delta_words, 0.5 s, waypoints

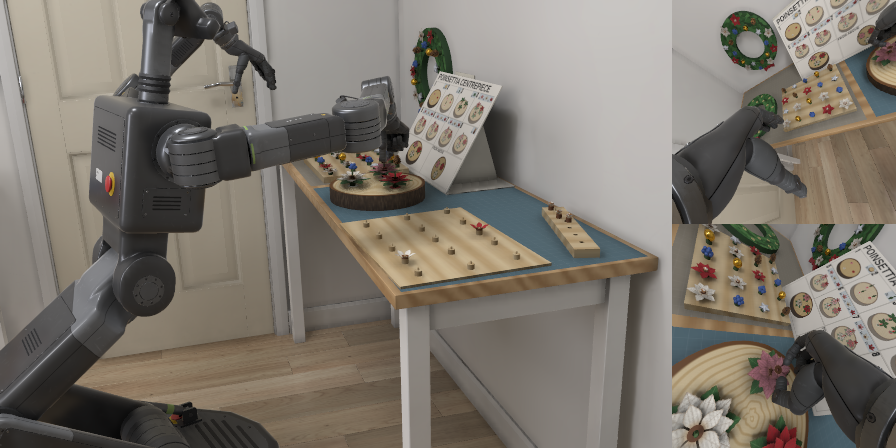R 113 422 1835, 0 100 0, 36 0 93, 10, tips 17 29 107, 18 63 108, 6 45 66, -10 42 59, -22 41 53. L -243 237 2045, 0 100 0, -85 0 -52, 96, tips 15 12 123, 21 -106 124, 4 -106 125, -13 -107 122, -28 -104 102. Base. Camera 501, -2 30 95, 100 5 0

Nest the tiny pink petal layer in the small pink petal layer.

R right 1 down 7 close 4t500501499i501496498m500500500r500500500l500500500 L right 0 B500500500
